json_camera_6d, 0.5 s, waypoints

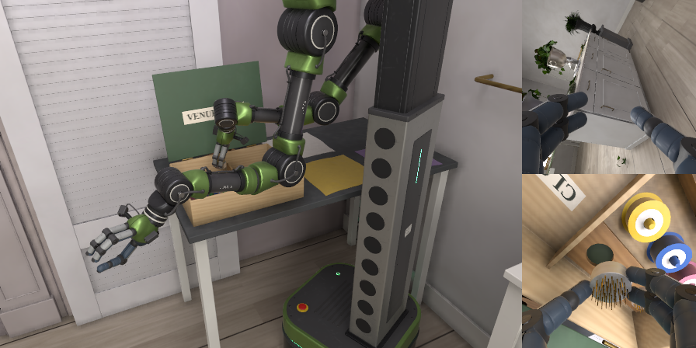R -148 -47 1429, -21 82 53, -20 49 -85, 33, tips 0 -25 145, 12 25 146, -12 24 146. L -366 196 885, -68 54 -50, -4 66 75, 44, tips 0 31 146, 12 -30 147, -12 -30 146. Base. Camera 715, -4 -88 -46
{"right": {"position": [-0.148, -0.047, 1.429], "rotation": [0.956, 0.287, -0.063, -0.203, 0.491, -0.847], "gripper": 0.033, "thumb": [0.000, -0.025, 0.145], "index": [0.012, 0.025, 0.146], "middle": [-0.012, 0.024, 0.146]}, "left": {"position": [-0.366, 0.196, 0.885], "rotation": [-0.736, -0.531, 0.420, -0.042, 0.655, 0.754], "gripper": 0.044, "thumb": [0.000, 0.031, 0.146], "index": [0.012, -0.030, 0.147], "middle": [-0.012, -0.030, 0.146]}, "base": [0.000, 0.000, 0.000]}

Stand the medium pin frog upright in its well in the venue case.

{"right": {"position": [-0.150, -0.040, 1.439], "rotation": [0.960, 0.276, -0.045, -0.182, 0.492, -0.851], "gripper": 0.018, "thumb": [0.000, -0.005, 0.139], "index": [0.012, 0.007, 0.141], "middle": [-0.012, 0.006, 0.141]}, "left": {"position": [-0.366, 0.196, 0.885], "rotation": [-0.736, -0.531, 0.420, -0.042, 0.654, 0.755], "gripper": 0.044, "thumb": [0.000, 0.031, 0.145], "index": [0.012, -0.031, 0.147], "middle": [-0.012, -0.031, 0.147]}, "base": [0.000, 0.000, 0.001]}
